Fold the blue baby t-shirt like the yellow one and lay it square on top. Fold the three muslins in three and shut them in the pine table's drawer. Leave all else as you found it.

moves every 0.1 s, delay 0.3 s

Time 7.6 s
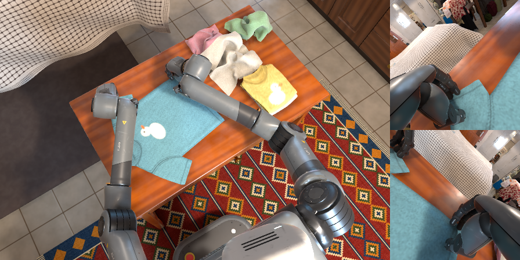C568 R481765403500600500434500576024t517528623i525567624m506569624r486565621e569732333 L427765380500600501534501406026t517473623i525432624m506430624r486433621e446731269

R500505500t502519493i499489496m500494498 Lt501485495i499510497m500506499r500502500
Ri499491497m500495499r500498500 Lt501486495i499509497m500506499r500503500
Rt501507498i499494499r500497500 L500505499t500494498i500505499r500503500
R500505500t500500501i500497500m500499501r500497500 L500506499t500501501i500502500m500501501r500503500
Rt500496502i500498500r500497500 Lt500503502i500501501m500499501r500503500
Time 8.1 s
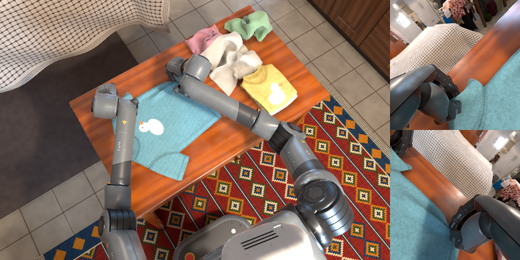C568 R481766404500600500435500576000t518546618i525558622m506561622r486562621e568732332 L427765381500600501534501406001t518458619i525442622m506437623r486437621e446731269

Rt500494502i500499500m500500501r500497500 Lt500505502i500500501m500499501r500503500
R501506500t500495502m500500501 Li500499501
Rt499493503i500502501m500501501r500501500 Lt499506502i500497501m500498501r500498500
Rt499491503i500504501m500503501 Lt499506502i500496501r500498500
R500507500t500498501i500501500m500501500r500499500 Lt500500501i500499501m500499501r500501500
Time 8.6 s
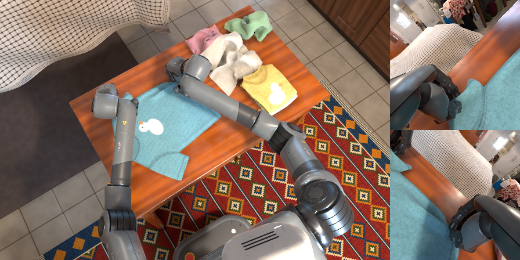C568 R480766404499600500435499576000t518544620i524558623m506560623r486558621e568732332 L427765380500600501534501406003t518460621i525442623m506439623r486442621e446731269

Rt501505499i500497499m500499500 Lt501494499i500502500m500501500
Rt501508498i500495499m500498500 Lt501492498i500503499
Rt502514495i499492498m500496499 Lt501487496i499507498m500504499r500502500
R500506500t502519491i499489496m500494498r500499500 Lt501486494i499508497m500505498
Rt503520490i499487495m500493498 Lt503480490i499513495m500507498
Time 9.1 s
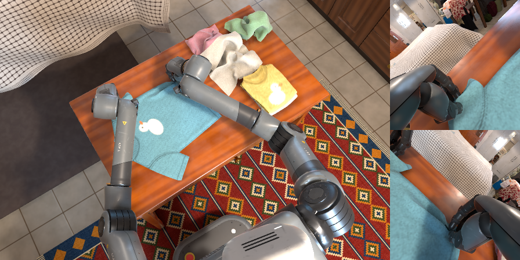C568 R481766403500600500435499576000t518542621i524558623m506560623r487557621e568732332 L427765380500600501534501406004t518461622i525442624m506439624r486442621e446731269

Rt503518491i499487495m500493498r500498500 Lt503477489i499515494m500506498r500501500
L499507500t504477489
Rt503517491i499486494m500493497r500498500 Lt504477488i499516494m500505498r500502500
Ri499485494m500492497 Lt504476488m500506498
R500507501 Li499517493
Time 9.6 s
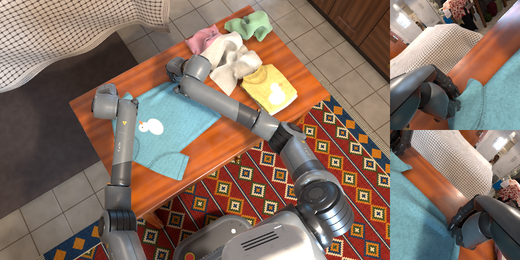C568 R480766403499600500434499576000t517550619i524556623m506557623r487556621e568732332 L427765380500600501534501406000t517457621i524443623m506444623r487444621e446731269

Rt504518490r500499500 Lr500501500
Ri499485493 Li499518493m500506497r500501500
Rm500492497r500499500
L499507500t504475487
Lm500507497r500501500
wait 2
R501505500 L499504500
R501503500500500500500 L500500500
R500499501 L500493500500500500500
R500494500501500500500 L500486499
R500489500502500501500i499484493 L500479499501500501500t504474487i499518492
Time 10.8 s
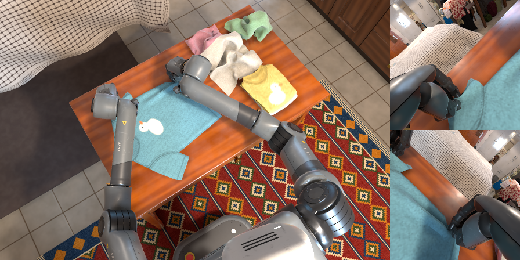C568 R481766403499600500434499576000t517550619i524555624m506557624r487553621e569732332 L427765380500600501534501406000t517457621i524443624m506445623r487448621e446731269

R499485500502500502500 L500474499502499501500
R499483500502500502500 L501472499503499501500
R499483501502500502500r500499500 L501473498503500501500m500507497r500501500
R498482501503500502500t504519490 L500473498503500501500i498519492
R497481501503500503500 L500472498504499502500
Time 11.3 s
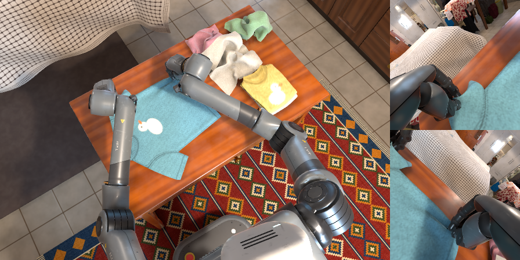C568 R480761404498600503434496575000t516550619i524555624m506556624r487553621e570732333 L427756380499600502534503406000t517456621i524443624m506444623r487448621e444730269

R496481502503499503500m500492496 L500472497504498502500m500508497
R496481503504500503500 L500472497504498501500
R495481503504500504500 L500472497505499502500t504474486
R495481503504500504500 L500473497505499502500
R494481503504500504500 L500474497505498502500t504473486
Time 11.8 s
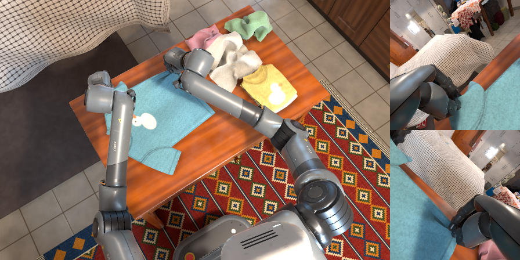C568 R479750405493599508434489575000t516550619i524555624m506556624r487552621e570730334 L427740379496599510536510407000t517456622i524443625m506445623r487448621e442729269

R494481503505500504500 L500474497505498503500
R495484503504500503500 L500478497505498502500r500501500
R496487503503500503500 L500482498504498502500m500508496
R496491502503500503500 L500488498503499502500i498520491
R497495501 L500492499
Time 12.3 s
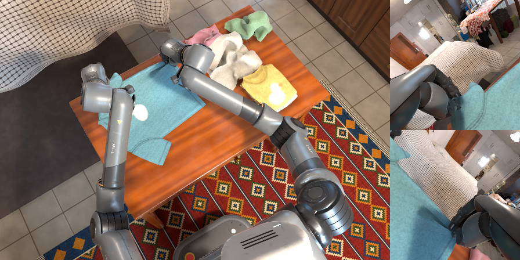C568 R476739407486598516436478573000t516550619i524555624m506556624r487552621e569729335 L427724378492598519538521410000t517456622i524443625m506445624r487449621e441728269

R499498500 L500497499501500500500
R500500500 L500500500
hold
hold
hold
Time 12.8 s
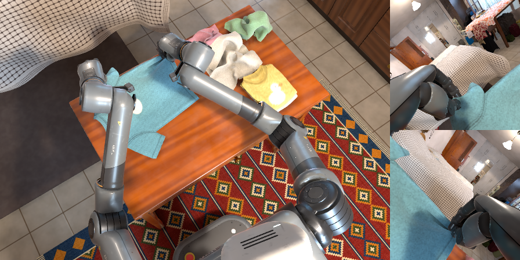C568 R474734408483596520437473573000t516550619i524555624m506556624r487552621e569728336 L427717377489596524539526412000t517456622i524443625m506445624r487449621e440727269

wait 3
R500498500 L500498500500499500500
R499494500501500501500 L499494499501499500500
R498489501 L499489499502499501500
R497486501502500501500 L499485499502499501500
R496481501503500502500 L499480499502499501500
R496477501503500503500 L498477498503499502500
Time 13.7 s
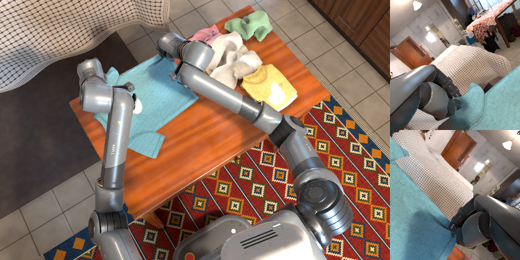C568 R474733408482596521437473572000t516550619i524555624m506556624r487552621e568728336 L427716377489596524540527412000t517456622i524443625m506445624r487449621e440727269

R496475502502500503500 L498474498504499502500
R496474502503500502500 L498473498504498502500e494487505
R495474501503500502500 L498473499503498502500
R495474501503500503500 L498473499503499501500
R495474502503500503500 L497473498504499501500
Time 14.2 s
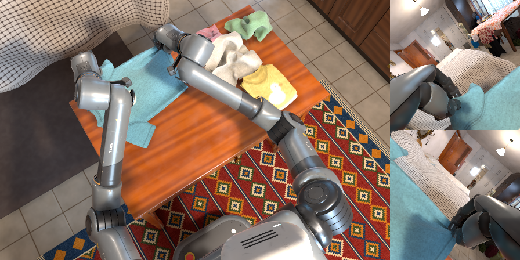C568 R471721409478594525438467571000t516550619i524555624m506556624r487552621e566724338 L426705377486595529541533415000t517456622i524443625m506445624r487449621e439723271

R495473502503500503500 L498474498504498502500
R495474501503500503500 L498473498503498502500
R496474501503500502500 L498473498503499502500
R496475502503500502500e495485506 L498473499504499502500
R495474502503500503500e495485506 L498474499504498502500
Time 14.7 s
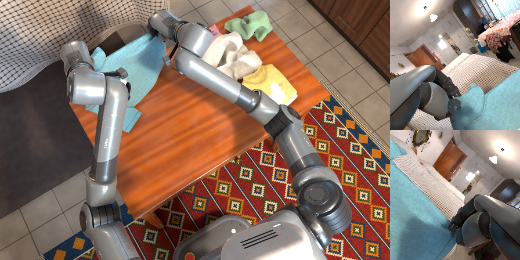C568 R469706410474592530440460569000t516550619i524555624m506556624r487552621e563719340 L424689376482592535542540419000t517456622i524443625m506445624r487449621e437717274

R495475502503500503500 L498475498503498502500
R496476502503500503500 L498475498503498502500
R497480501502500502500 L498479499503499502500
R497484500502500501500 L499483499502499501500
R498489500501500501500 L499488499502499501500
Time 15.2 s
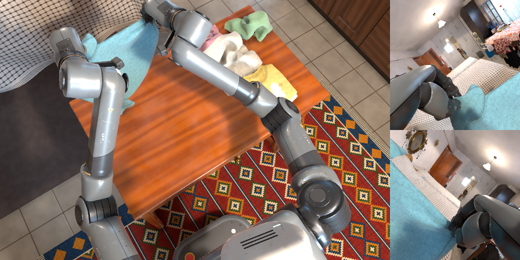C568 R466691412470589535442454567000t516550619i524555624m506556624r487552621e560712343 L423674376478589540543546422000t517456622i524443625m506445624r487449621e436710277

R498492500501500501500 L499493499
L500497500
R500500500
L500501500
hold
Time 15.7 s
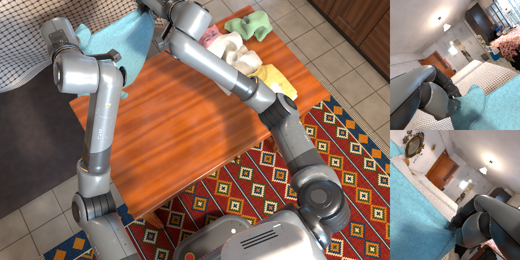C568 R464683412467587538443450565000t516550619i524555624m506556624r487552621e557708344 L422665375475587543544550425000t517456622i524443625m506445624r487449621e436705279

L500501499
hold
hold
hold
hold
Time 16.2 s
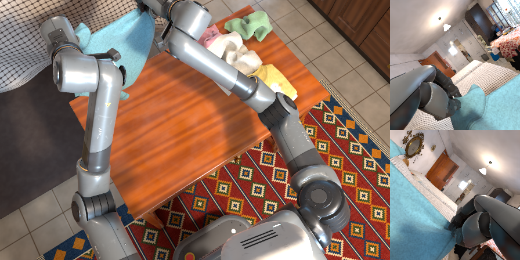C568 R464682412467587538443450565000t516550619i524555624m506556624r487552621e557708344 L422665375475587543544550425000t517456621i524443625m506445624r487449621e436705279

hold
R500501500
hold
hold
hold
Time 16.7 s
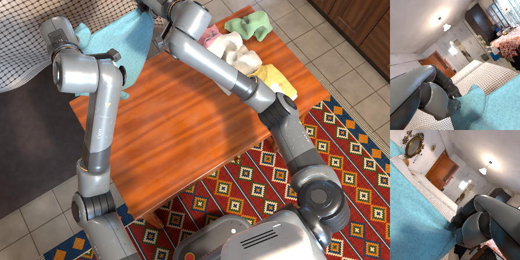C568 R464682412467587538443450565000t516550619i524555624m506556624r487552621e557708344 L422665375475587543544550425000t517456622i524443625m506445624r487449621e436705279

hold
hold
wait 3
R502502498 L501502498
R503504497 L503504497
R505506495 L505506494
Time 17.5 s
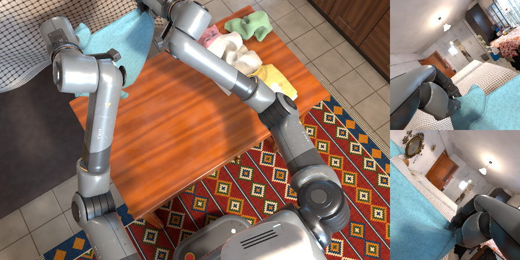C568 R464682412467587538443450565000t516550619i524555624m506556624r487552621e557708344 L422665375475587543544550425000t517456622i524443625m506445624r487449621e436705279

R507507493 L507508492
R509510491 L508510490
R510512489 L509511489
R511513488 L510513488
R511513488 L511514488
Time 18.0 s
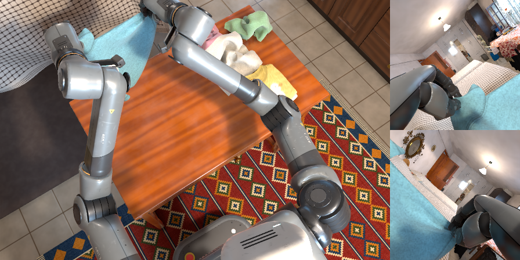C568 R467685410467586538443450565000t516550619i524555624m506556624r487552621e560711343 L424667372475587543543550425000t517456621i524443625m506445624r487449621e436708278

R511513488 L511514488500501500500
R511514488 L511514488
R511515488 L510514488
R510515489 L510514488
R510514489 L510514488
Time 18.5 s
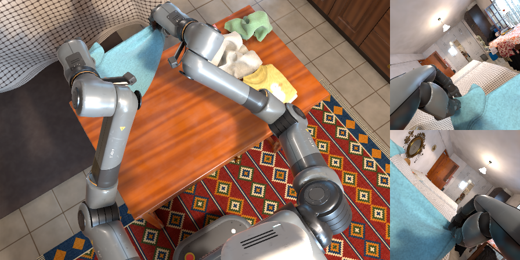C568 R473692403467586538443450565000t516550619i524555624m506556624r487552621e567719341 L430674366475586544543550425000t517456621i524443625m506445624r487449621e437716274

R510514489 L510515489e499510492
R510515489499500500500 L510515489
R509516489 L509515489
R509516489 L510516489
R510516489 L510516489
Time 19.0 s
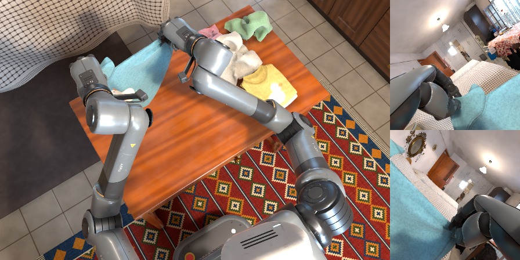C568 R478699397467586538443450565000t516550619i524555624m506556624r487552621e573726337 L435682359475586544543550425000t517456621i524443625m506445624r487449621e437724269

R510516489499500499500e514507493 L509516489499500499500
R509516490 L509516490
R509516490 L509516490
R509517489 L509517490499500500500
R509517489499500499500 L509517490
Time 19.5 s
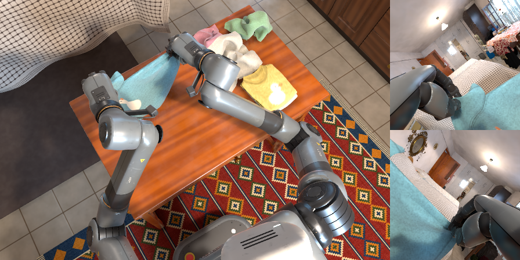C568 R484707391467587537443451566000t516550619i524555624m506556624r487552621e580732332 L441690353476587543543550425000t517456621i524443625m506445624r487449621e438731264

R509517490 L509516490499500500500
R509517490499500499500 L509516490498500499500
R509517490 L509517490
R509516490499500499500 L509517490
R509517490 L509516489499500500500
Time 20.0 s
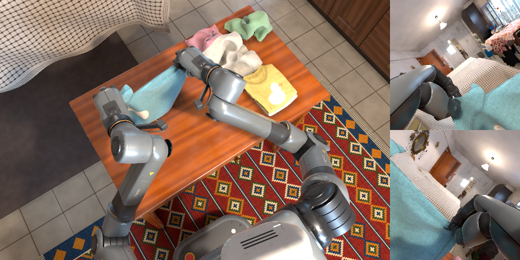C568 R489716385468588536443452566000t516550619i524555624m506556624r487552621e587737326 L445699348476587542543549424000t517456621i524443625m506445624r487449621e440737258

R509517490499500499500 L509517489
R509516490 L509517490499500499500
R508516490499500499500 L509517490
R508516490 L509516490499500499500e500505490
R509516490499500499500 L509516490498500499500
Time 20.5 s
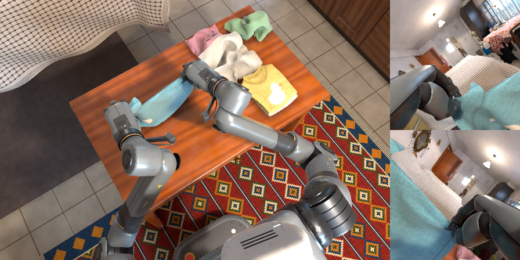C568 R494725379469589535442454567000t516550619i524555624m506556624r487552621e594742319 L450707342477588541544547423000t517456621i524443625m506445624r487449621e442743251

R509516490 L509516489
R509515490499500499500 L510516489498500500500
R509515490498500499500 L510516489498500499500
R508516490498500499500 L509516490498500499500
R508516490499500498500 L509516490498500499500
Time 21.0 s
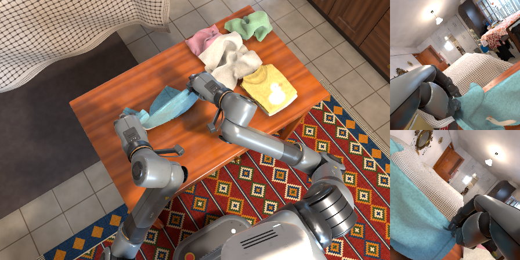C568 R499733374471589534442455568000t516550619i524555624m506556624r487552621e600745312 L455716336478590539545545422000t517456621i524443625m506445624r487449621e443747244

R509515490498500498500 L509515490498500499500
R509515490 L510516490498500499500
R508515491498500499500 L510516489498500499500
R508516491498500498500 L509516489498500499500
R508516490498500498500e511497492 L509516490498500498500
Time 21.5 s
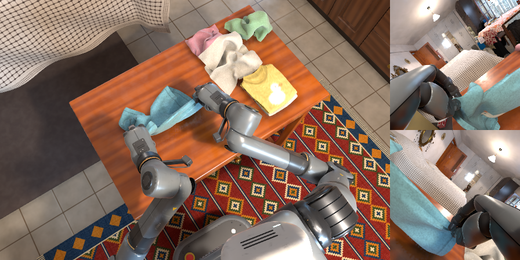C568 R503741368473591531440459569000t516550619i524555624m506556624r487552621e605746305 L461724330480591536545541421000t517456621i524443625m506445624r487449621e446751237

R508515490498500498500 L509516490497500498500
R508514491498500498500 L509516490497500499500
R508515491498500498500 L509516489498500499500
R508515491498500498500 L509516490498500498500
R508514491498500498500 L509515490497500498500
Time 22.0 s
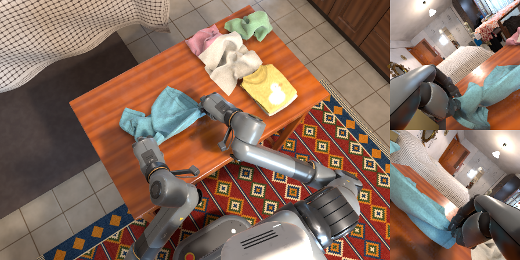C568 R508749363476593527439463571000t516550619i524555624m506556624r487552621e611746298 L466732324482593532547537419000t517456621i524443625m506445624r487449621e448753230

R507512492498500498500 L508513492
R505510494 L506510494498500499500e499500495
R503507496499500499500 L504508495e498500498
R502506497 L503506497
hold
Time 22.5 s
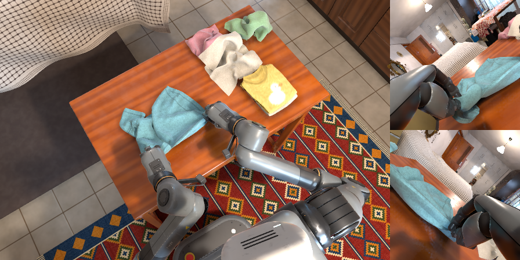C568 R512756358479595524438468572000t516550619i524555624m506556624r487552621e615746292 L471740319484595528547532418000t517456621i524443625m506445624r487449621e450755224

hold
L500501499
hold
L500502500
R502502499498500499500 L500506499498500499500
R503504497496500497500 L501510498496500498500
R505507494494500494500 L502516497494500497500
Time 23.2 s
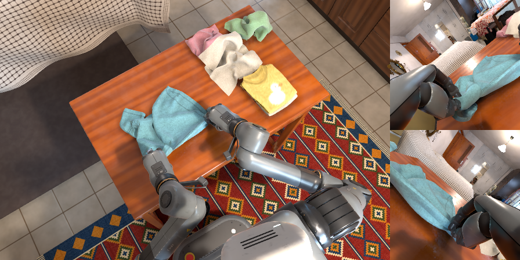C568 R513757357480595523438469572000t516550619i524555624m506556624r487552621e616745291 L472741318485595527548531418000t517456621i524443625m506445624r487449621e450755222

R507509492492500493500 L503522496492500495500
R508509491491500492500 L504524495491500495500
R508509491491500492500 L504524495491500495500
R506507493493500494500 L502519497493500496500
R503505496495500496500 L501512498495500497500
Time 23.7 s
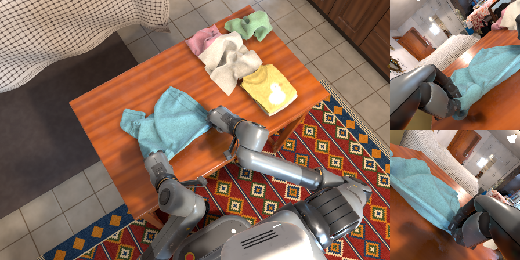C568 R515760354487598515436480574000t516550619i524555624m506556624r487552621e616744293 L473748316489598519549521415000t517456622i524443625m506445624r487449621e452756221

R501503498 L501507499
R501502499499500499500
hold
hold
hold
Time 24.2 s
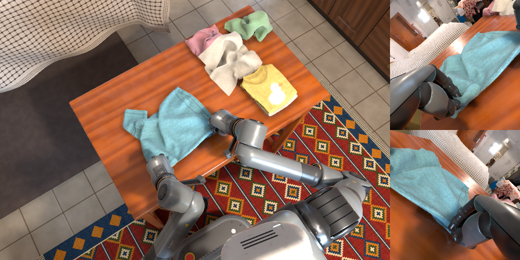C568 R518763351496600504435495576000t516550619i524555624m506556624r487552621e616743297 L474756314496600507550508414000t517456622i524443625m506445624r487449621e455757220

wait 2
Rt503512494i499487495m500494498r500501500 Lt503480491i499516494m500506497r500498500
Rt502498501i500496499m500498500r500504500 Lt501495498i499507497m500501499r500495500
R500501500501500500500t501486504i500503500m500503500r499508500 Lt500508502i500498500m500496501r499492500
Rt501485504i500502500m500503500r500505500 L500500500t500508502i500499500m500498501r499494500
R500500500t500484504i501506501m500507501r499507500 Lt500514502i501494500m500493501r499493500
Rt500493502i500503501m500503501r500502500 L500500500t500506501i500498500m500498500r500498500
Rt500494500i501506500m500505500r500505500 L500500500t500507500i501494500m500494500r499494500
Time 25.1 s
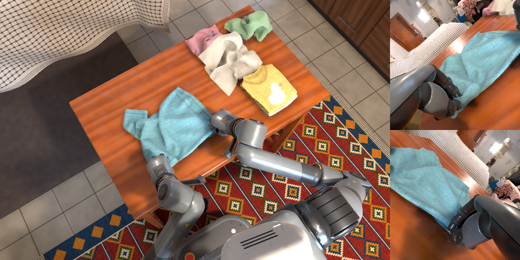C568 R518763351497600504435495576000t516546620i524556624m506556624r487556621e616743297 L474756314496600507550509414000t517458622i524443624m506443624r487445621e454757220

R500500499t500499500i500501500m500501500r500501500 L500500500t500501500i500499500m500499500r500498500
R500500499500499500500t500495500i501505500m500505500r500505500 L500499500t500505500i500495500m500495500r499494500
R501500499t500498500i500502500m500501500r500502500 L500497500t500501500i500499500m500499500r500498500
R501497499499498499500t500494500i501506500m500505500r499506500 L500492502499502499500t500505500i501494500m500494500r500495500
R501493499499496499500t500499500i500501500m500501500r500501500 L500487505497504498500t500501500i500499500m500499500r500499500
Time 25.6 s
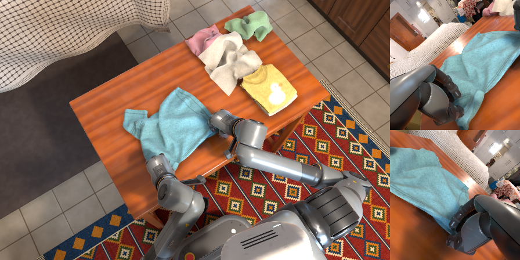C568 R518763351497600504435494575016t517531624i525563625m506563624r486563621e616743297 L474756314496600507550509414016t517470624i525437625m506437625r486437621e455757220

R501490500498493498500t500495500i501505500m500506500r500505500 L500482508496506498500t500506500i501495500m500495500r500495500
R502489500498491498500t500499500i500501500m500501500r500501500 L500479509496507498500t500501500i500499500m500499500r500499500e497495530
R502488500498491498500t500495500i500505500m500504500r500505500 L500480510497508498500t500504500i500495500m500495500r500496500e496493528
R502489500499491498500m500503500 L500483511497509499500m500497500r500497500e498494525
R501491500499490499500 L499489512498509500500
